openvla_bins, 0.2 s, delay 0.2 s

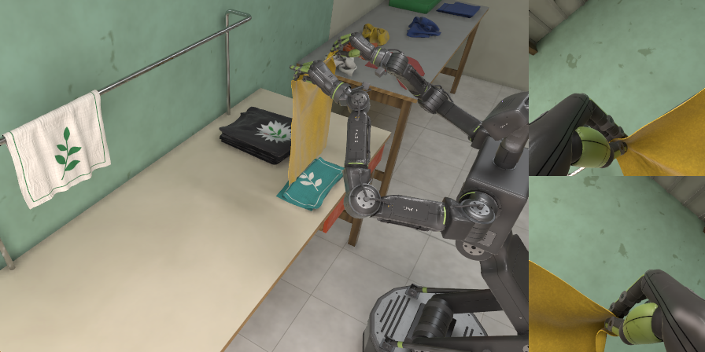R 254 -452 1583, -81 7 58, -37 -83 -42, 0, tips 17 41 125, 22 51 126, 8 50 126, -13 47 122, -28 49 110. L 117 -323 1413, -71 -4 70, 31 87 37, 0, tips 15 -43 124, 21 -51 126, 5 -49 126, -12 -47 121, -28 -88 110. Base. Camera 1968, 3 -77 -63

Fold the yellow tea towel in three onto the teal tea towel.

126 140 140 122 135 119 0 128 128 128 128 128 128 128 128 128 128 128 128 128 128 128 125 140 140 120 135 120 0 128 128 128 128 128 128 128 128 128 128 128 128 128 128 128 128 128 128
